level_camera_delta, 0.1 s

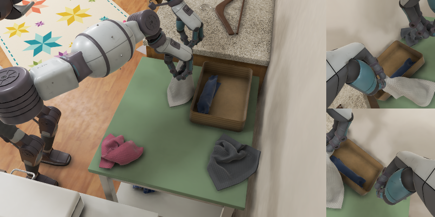R 51 815 871, 0 100 0, 99 0 -12, 0, tips 20 50 151, 31 64 155, 6 63 154. L 99 815 1053, 2 100 5, -87 0 49, 0, tips 22 -50 152, 30 -70 154, 6 -66 153. Camera 1079, 0 76 65, 100 1 0

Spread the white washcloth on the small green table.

R500500500t500498501i499500501m500500500 L500500500t502478491i499515494m501505497
